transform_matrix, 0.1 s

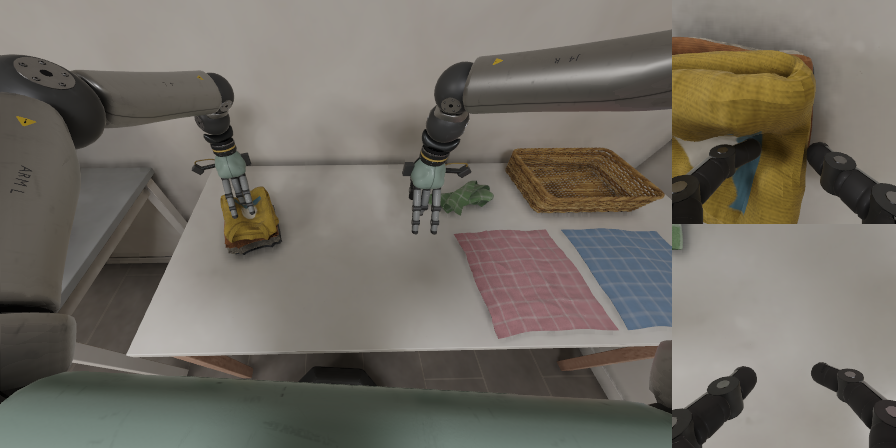R 582 -193 137, 0 0 -100, -100 -4 0, 40, tips 0 -30 145, 23 102 129, 0 28 146, -23 103 129. L 632 313 90, -16 -6 -99, 92 35 -17, 33, tips 0 26 145, 23 -99 132, 0 -25 147, -23 -96 134. Base. Camera 131 4 613, 61 3 -79, 4 -100 0
right matrix: 0.043 -0.999 0.003 0.582 -0.999 -0.043 0.004 -0.193 -0.004 -0.003 -1.000 0.137; gripper: 0.040; thumb: 0.000 -0.030 0.145; index: 0.023 0.102 0.129; middle: 0.000 0.028 0.146; ring: -0.023 0.103 0.129
left matrix: -0.352 0.922 -0.160 0.632 0.936 0.347 -0.059 0.313 0.001 -0.171 -0.985 0.090; gripper: 0.033; thumb: 0.000 0.026 0.145; index: 0.023 -0.099 0.132; middle: 0.000 -0.025 0.147; ring: -0.023 -0.096 0.134
base: 0.000 0.000 0.000

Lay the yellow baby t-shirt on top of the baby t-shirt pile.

right matrix: 0.043 -0.999 0.002 0.582 -0.999 -0.043 0.004 -0.193 -0.004 -0.002 -1.000 0.137; thumb: 0.000 -0.029 0.145; index: 0.023 0.103 0.129; ring: -0.023 0.102 0.129
left matrix: -0.351 0.926 -0.136 0.634 0.936 0.348 -0.050 0.314 0.001 -0.145 -0.989 0.090; gripper: 0.036; thumb: 0.000 0.028 0.145; index: 0.023 -0.102 0.129; middle: 0.000 -0.026 0.147; ring: -0.023 -0.102 0.130
